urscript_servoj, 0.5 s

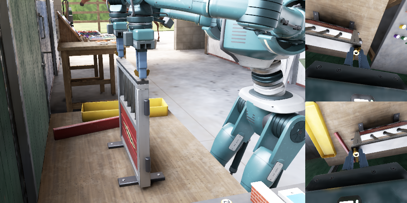R joints 100 33 -87 86 98 -99 54, 507 -160 367, -1 -1 -100, 1 100 -1, 17. L joints 103 40 -91 86 99 -98 45, 513 216 368, 0 1 -100, 1 100 1, 16. Torso joints 405. Base. Camera 705 1036 552, -25 -92 -30, -96 27 -1
servoj([1.7435, 0.5830, -1.5241, 1.5001, 1.7034, -1.7348, 0.9419]) # right
rq_move(216) # right
servoj([1.7890, 0.7066, -1.5923, 1.5040, 1.7254, -1.7061, 0.7927]) # left
rq_move(218) # left
set_torso([0.405])
set_base([0.000, 0.000, 0.0000])

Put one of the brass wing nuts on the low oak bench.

servoj([1.7769, 0.5712, -1.5004, 1.4760, 1.7268, -1.7781, 0.9370]) # right
rq_move(255) # right
servoj([1.8212, 0.6940, -1.5685, 1.4813, 1.7456, -1.7521, 0.7898]) # left
rq_move(254) # left
set_base([0.000, 0.000, -0.0001])
